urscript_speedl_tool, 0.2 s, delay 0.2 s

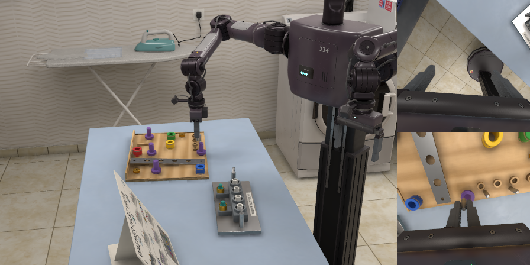R -23 894 1941, 0 100 0, 5 0 100, 11. L 431 664 1317, 0 100 0, -67 0 74, 110. Base. Camera 1861, -1 42 91, 100 2 0

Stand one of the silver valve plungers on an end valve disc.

speedl(in_tool([-0.078, -0.216, -0.023, 0.00, 0.00, 0.00]), a=5) # right
rq_move(239) # right
speedl(in_tool([0.000, 0.000, 0.000, 0.00, 0.00, 0.00]), a=5) # left
rq_move(0) # left
set_base([0.000, 0.000, 0.00])
